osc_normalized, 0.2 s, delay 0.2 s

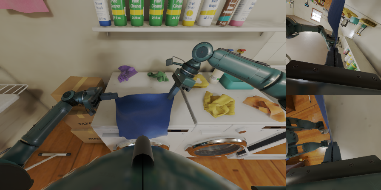R 424 -128 1035, -16 39 -91, 99 0 -17, 2. L 421 130 1042, 1 -100 9, 98 -1 -18, 2. Base. Head 0 45. Camera 111 0 1356, 71 0 -71, 0 -100 0

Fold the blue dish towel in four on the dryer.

[0.127, 0.001, -0.033, 0.001, 0.011, -0.012, 1.00, 0.124, 0.000, -0.031, 0.009, 0.027, 0.010, 1.00, 0.000, 0.000, 0.000, 0.000, 0.000]
